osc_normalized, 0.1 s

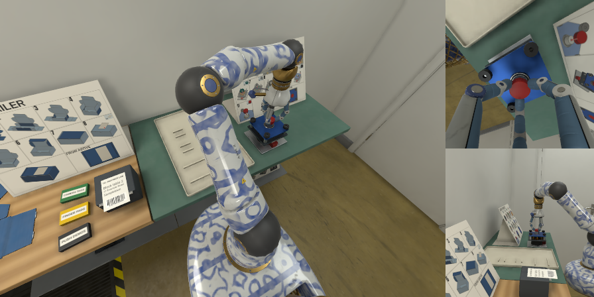R 387 -289 119, 0 0 -100, 54 -84 0, 30, tips 0 -23 146, 21 12 146, -20 12 146. Base. Camera 6 118 613, 54 -27 -80, -45 -89 0

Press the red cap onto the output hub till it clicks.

[-0.003, 0.006, -0.015, 0.000, 0.000, 0.000, 0.78, 0.000, 0.000, 0.000, 0.000, 0.000, 0.000, 0.000, 0.000, 0.000, 0.000, 0.000, 0.000]
